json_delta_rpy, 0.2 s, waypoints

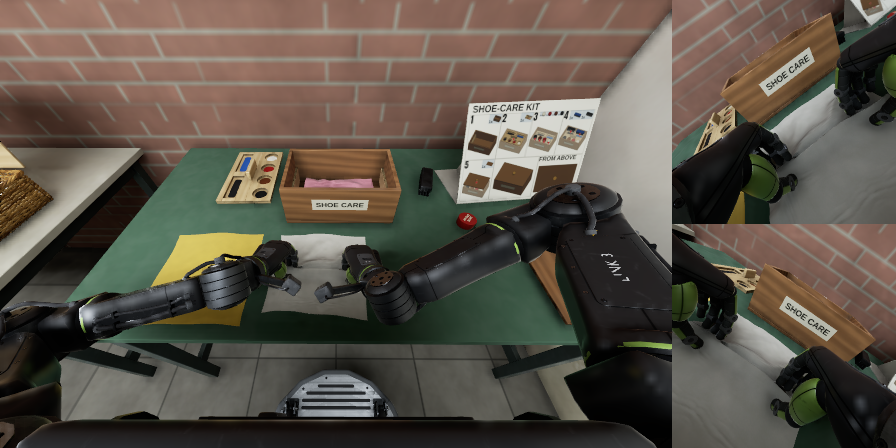R 379 -30 19, 18 16 -97, 98 9 20, 19, tips 15 28 124, 21 62 125, 4 62 125, -13 60 122, -28 62 109. L 388 117 18, 14 -15 -98, -97 17 -16, 20, tips 15 -29 124, 21 -62 125, 4 -64 125, -12 -60 122, -27 -62 109. Base. Head 0 49. Camera 97 0 526, 66 0 -75, 0 -100 0

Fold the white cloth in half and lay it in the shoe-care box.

{"right": {"position": {"x": 4.2, "y": -0.9, "z": -2.3}, "rotation": {"roll": 0.0, "pitch": -0.5, "yaw": -0.4}, "grip": 0.15, "thumb": {"thumb_x": 0.8, "thumb_y": 5.2, "thumb_z": -1.5}, "index": {"index_x": 0.0, "index_y": -1.7, "index_z": 0.2}, "middle": {"middle_x": 0.5, "middle_y": -0.5, "middle_z": 0.0}, "ring": {"ring_x": 0.0, "ring_y": -3.0, "ring_z": 0.0}, "little": {"little_x": 0.0, "little_y": -3.0, "little_z": 0.0}}, "left": {"position": {"x": 3.0, "y": 0.0, "z": -2.5}, "rotation": {"roll": -0.1, "pitch": -1.0, "yaw": 0.3}, "grip": 0.15, "thumb": {"thumb_x": -0.1, "thumb_y": -3.8, "thumb_z": -0.7}, "index": {"index_x": 0.0, "index_y": 0.2, "index_z": 0.1}, "middle": {"middle_x": 0.0, "middle_y": 0.2, "middle_z": 0.0}, "ring": {"ring_x": 0.0, "ring_y": 0.8, "ring_z": 0.0}, "little": {"little_x": 0.1, "little_y": 0.2, "little_z": 0.0}}, "base": {"forward": 0.1, "left": -0.1, "turn_left": 0.0}}
